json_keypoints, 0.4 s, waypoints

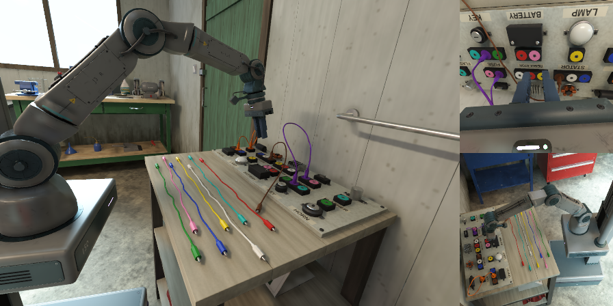R 688 174 151, 25 -10 -96, -26 95 -17, 18. Base. Camera 386 -521 318, 24 92 -31, 97 -23 7
{"arm": {"points": [658.6, 186.3, 266.9, 693.0, 155.6, 154.5, 683.1, 192.1, 148.0]}, "base": [0.0, 0.0, 0.000]}

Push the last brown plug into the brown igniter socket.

{"arm": {"points": [670.9, 120.4, 247.3, 671.3, 72.3, 135.7, 651.7, 104.5, 128.4]}}
